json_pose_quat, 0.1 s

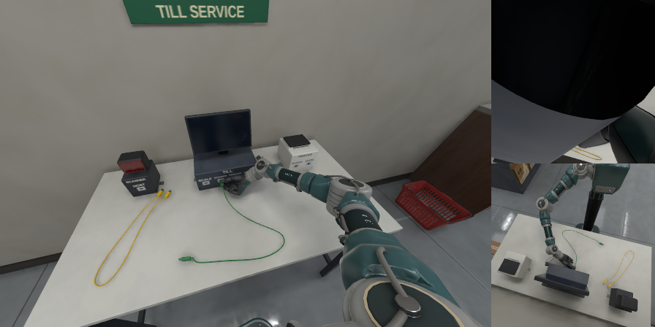R 646 -132 50, 44 90 -4, -12 1 -99, 3, tips 14 38 124, 25 55 126, 8 58 125, -10 43 56, -22 42 51. Base. Camera 133 -36 647, 68 -28 -68, -38 -92 0
{"arm": {"position": [0.646, -0.132, 0.050], "rotation": [0.682, -0.692, 0.206, -0.118], "gripper": 0.003, "thumb": [0.014, 0.038, 0.124], "index": [0.025, 0.055, 0.126], "middle": [0.008, 0.058, 0.125], "ring": [-0.010, 0.043, 0.056], "little": [-0.022, 0.042, 0.051]}, "base": [0.000, 0.000, 0.000]}

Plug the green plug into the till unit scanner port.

{"arm": {"position": [0.645, -0.132, 0.050], "rotation": [0.682, -0.693, 0.205, -0.116], "gripper": 0.000, "thumb": [0.014, 0.048, 0.120], "index": [0.024, 0.049, 0.124], "middle": [0.007, 0.053, 0.123]}}
